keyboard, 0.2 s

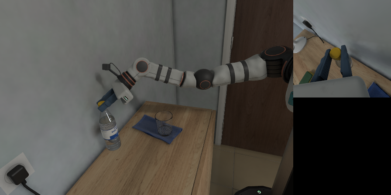R -214 320 578, -81 50 -30, -34 0 94, 31. Camera 556, -6 48 88, 99 12 0

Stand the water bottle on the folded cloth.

> d4 w4 q1 x4
